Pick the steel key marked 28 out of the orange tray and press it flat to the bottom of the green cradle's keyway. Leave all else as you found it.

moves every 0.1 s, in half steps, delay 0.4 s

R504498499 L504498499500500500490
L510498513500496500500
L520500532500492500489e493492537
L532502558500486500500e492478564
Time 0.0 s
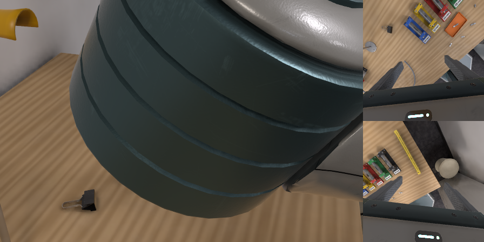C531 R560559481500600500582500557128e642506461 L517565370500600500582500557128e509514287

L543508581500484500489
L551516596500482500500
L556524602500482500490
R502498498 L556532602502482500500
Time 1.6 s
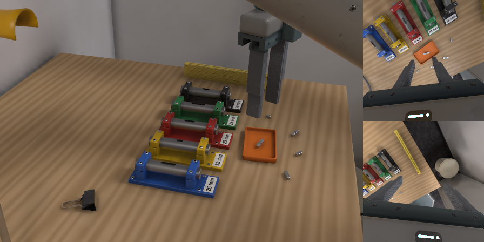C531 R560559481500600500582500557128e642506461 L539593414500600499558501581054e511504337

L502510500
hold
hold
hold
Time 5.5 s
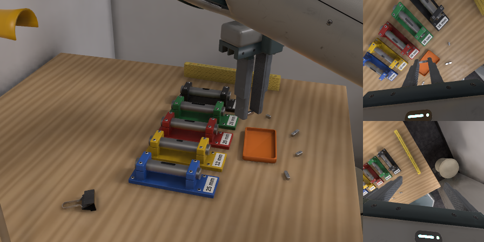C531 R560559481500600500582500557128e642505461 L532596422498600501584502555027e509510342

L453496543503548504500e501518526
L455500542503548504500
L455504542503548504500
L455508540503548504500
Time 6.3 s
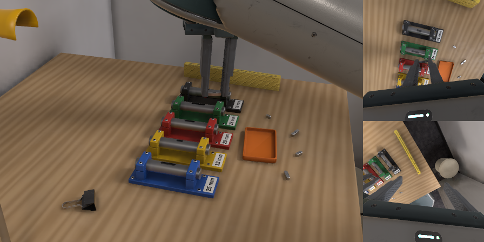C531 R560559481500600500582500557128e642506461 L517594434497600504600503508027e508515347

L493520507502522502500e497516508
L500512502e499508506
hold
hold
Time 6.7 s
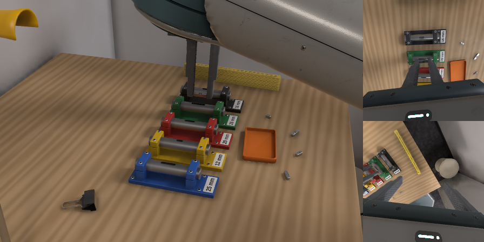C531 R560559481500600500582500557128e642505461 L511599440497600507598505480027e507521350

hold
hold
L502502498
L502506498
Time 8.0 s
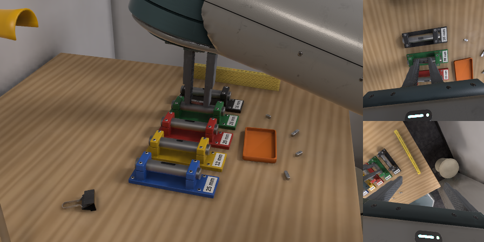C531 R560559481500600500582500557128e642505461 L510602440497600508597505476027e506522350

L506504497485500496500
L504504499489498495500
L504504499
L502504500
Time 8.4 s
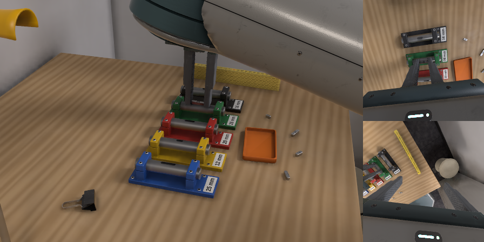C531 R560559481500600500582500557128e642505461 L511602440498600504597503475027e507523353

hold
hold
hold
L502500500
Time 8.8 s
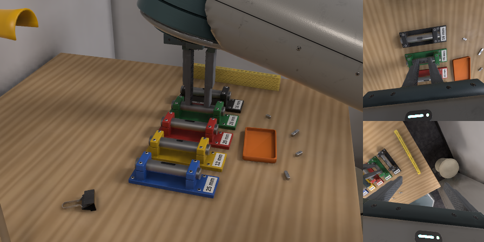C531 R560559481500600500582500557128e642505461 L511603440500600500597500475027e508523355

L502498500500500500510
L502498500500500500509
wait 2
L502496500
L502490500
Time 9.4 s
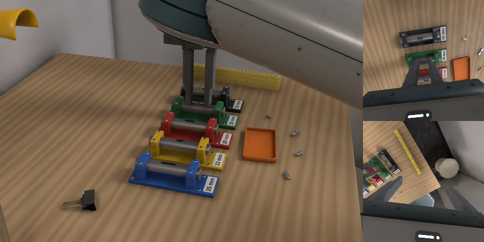C531 R560559481500600500582500557128e642505461 L511603440500600499597500475037e508523356

L502484500502500500478
L502484500
L502486500
hold
hold
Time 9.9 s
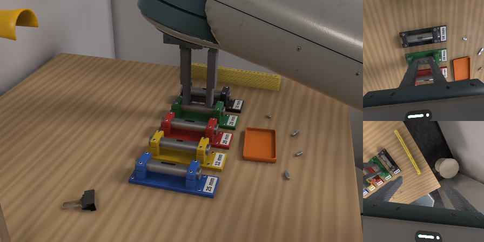C531 R560559481500600500582500557128e642505461 L511602440500600499597500475027e508523355

L504502499
L504506499
L504510499
L502512500
L502512500
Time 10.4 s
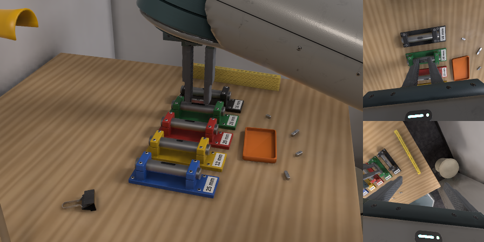C531 R560559481500600500582500557128e642505461 L511601440500600500597500475027e508523355

L502516500
hold
hold
L502504500e505498509
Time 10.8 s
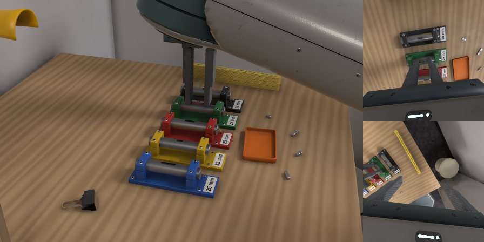C531 R560559481500600500582500557128e642505461 L511602440500600500597500475027e508523355

L502494500500500500500
L502488500506500503500
L500484502515500506500
L502484500515500506500
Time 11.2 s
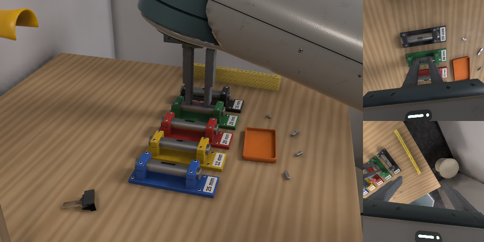C531 R560559481500600500582500557128e642506461 L511602440500600501597500475027e508523355

L504488497511500505500
hold
L502498500
hold
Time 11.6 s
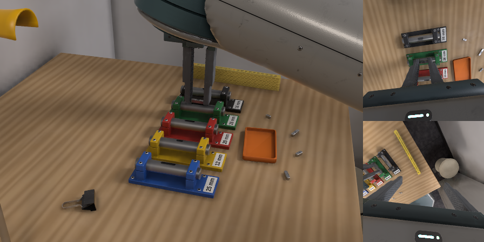C531 R560559481500600500582500557128e642506461 L511601440498600506597504475027e507522352

hold
hold
L504502499
L502508500500498500500
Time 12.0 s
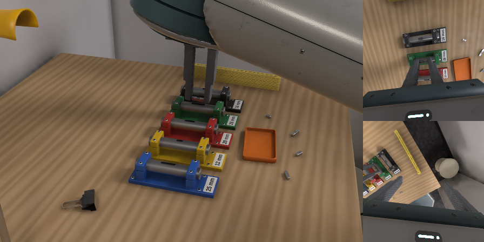C531 R560559481500600500582500557128e642506461 L511600440497600508597505475027e507521350

L502510500
L502508498
L502504498
L503502496
L505502495
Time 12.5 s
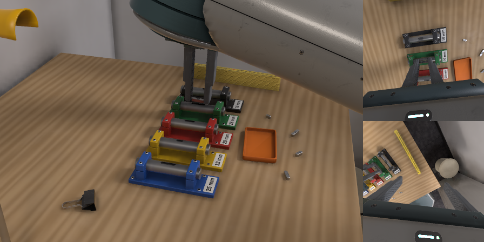C531 R560559481500600500582500557128e642506461 L511601440497600508597505475027e507522350

hold
L506502497496502499500
L506502497492502497500
L506504497487502496500
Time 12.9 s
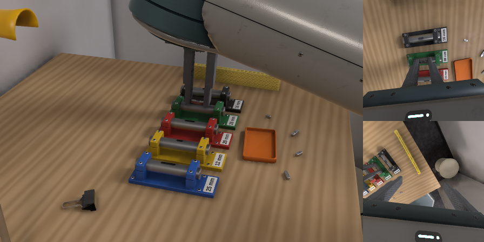C531 R560559481500600500582500557128e642506461 L511602440497600508597505476027e507522350

L506504499485502496500
L504504499489498495500
L504506499494496499500
L504504499498498498500
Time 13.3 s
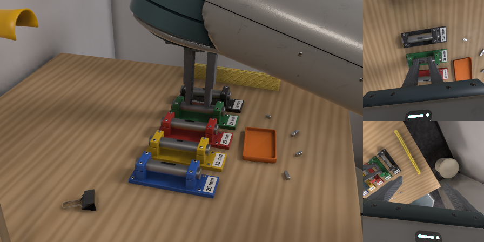C531 R560559481500600500582500557128e642506461 L511602440498600505597503475027e507523352

L502504500
hold
hold
hold
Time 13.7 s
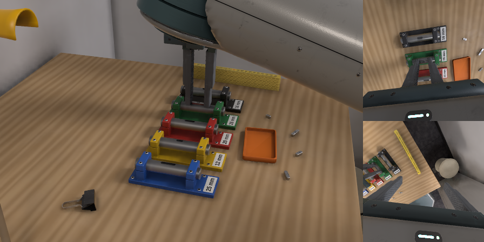C531 R560559481500600500582500557128e642506461 L511603440499600500597501475027e508523355

L502500500500500500510
L502500500500500500509
hold
L504496499
L504490499
L504484499
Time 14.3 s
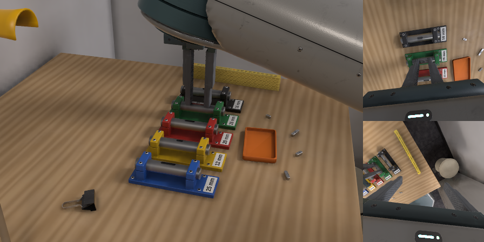C531 R560559481500600500582500557128e642506461 L511603440500600500597500475036e508523355

L502484500
L502488500
hold
hold
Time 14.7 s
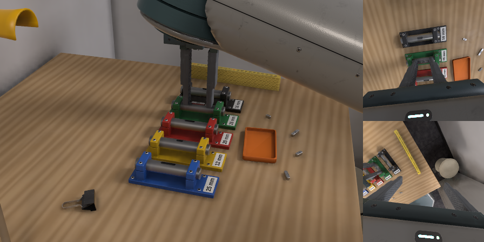C531 R560559481500600500582500557128e642506461 L511602440500600500597500475036e508523355

hold
L504498499500502500477
hold
L502498500
hold
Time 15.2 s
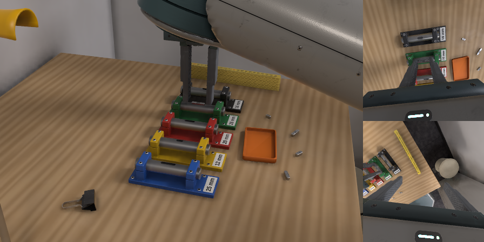C531 R560559481500600500582500557128e642506461 L511601440500600500597500476036e508523355

L502500500
L504504499
L504508499
L502512500e501504506
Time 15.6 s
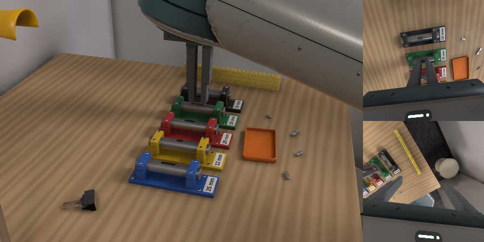C531 R560559481500600500582500557128e642506461 L511601440500600500597500475013e508523355

L502512500
L502512500
L502514500
hold
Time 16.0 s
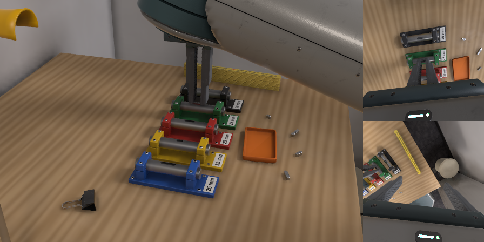C531 R560559481500600500582500557128e642506461 L511602440500600500597500475013e508523355

hold
L502494498
L502468498500500500511
L502428498
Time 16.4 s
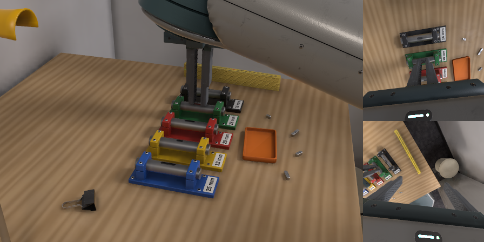C531 R560559481500600500582500557128e642505461 L511602440500600500597500475013e508523355

L504388499e518450498
L504366497
L506368499
L502406500
L502448500
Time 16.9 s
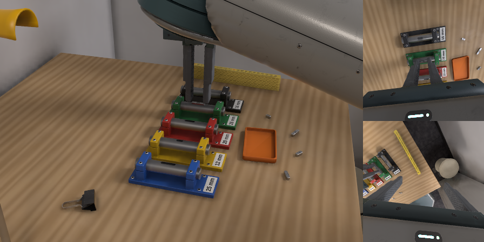C531 R560560481500600500582500557128e642505461 L510597440500600500597500475024e509519354

hold
hold
hold
hold
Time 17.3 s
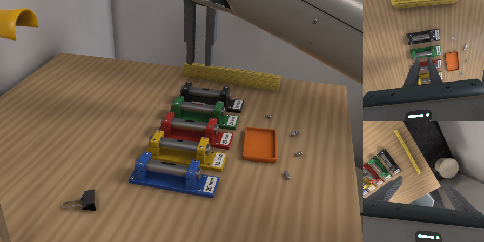C531 R560559481500600500582500557128e642505461 L511578440500600500597500475024e512512354

hold
hold
hold
hold
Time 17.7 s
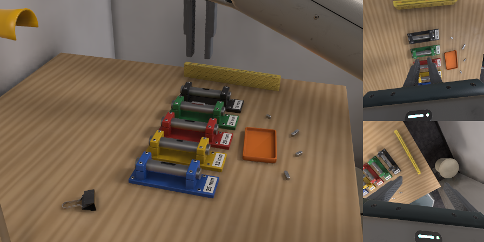C531 R560559481500600500582500557128e642505461 L511577440500600500597500475024e512512354

hold
hold
hold
hold
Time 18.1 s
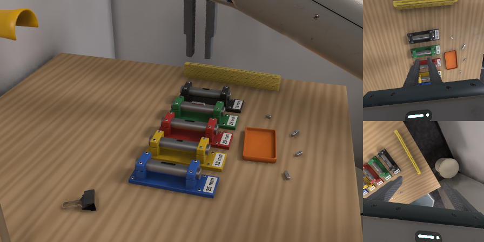C531 R560559481500600500582500557128e642505461 L511577440500600500597500475024e512512354

hold
hold
hold
hold
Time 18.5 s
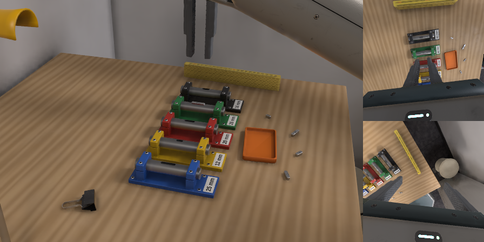C531 R560559481500600500582500557128e642505461 L511577440500600500597500475024e512512354

done
